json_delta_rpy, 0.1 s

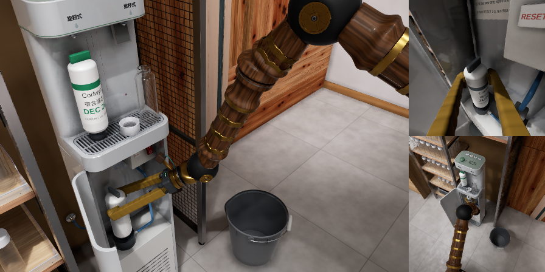R 1065 449 598, 59 66 -47, 75 -66 0, 63. Camera 336 759 1403, 58 -56 -59, -70 -72 0

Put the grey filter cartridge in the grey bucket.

{"arm": {"position": {"x": -0.2, "y": -0.2, "z": 3.2}, "grip": 0.39}}
